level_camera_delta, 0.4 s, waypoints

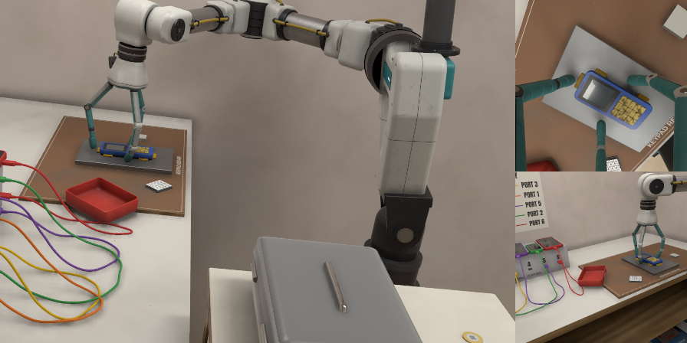R -225 564 1475, -6 100 -1, 99 6 9, 89, tips 0 -51 199, 43 26 200, -44 26 200. Base. Camera 597, 6 36 93, 99 -15 0

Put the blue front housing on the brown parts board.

R500501500500500501491t500505500i496496500m504497500 B500500500
